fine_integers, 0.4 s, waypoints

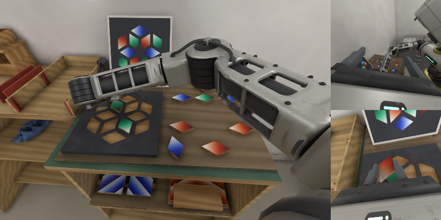R 620 -51 82, 73 -30 -62, -38 -92 0, 42. L 402 184 503, -3 -100 -7, -93 5 -37, 110. Base. Head -25 43. Camera 115 -35 431, 66 -31 -68, -42 -91 0
62035,-5075,8194,26284,-5240,12772,4177,40240,18353,50323,10247,-15496,14175,11000,0,0,0,-4333,7524

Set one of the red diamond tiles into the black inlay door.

62856,-513,6657,25766,-6247,12602,3178,40236,18371,50304,10243,-15491,14183,11000,-5,-2,9,-4296,7466
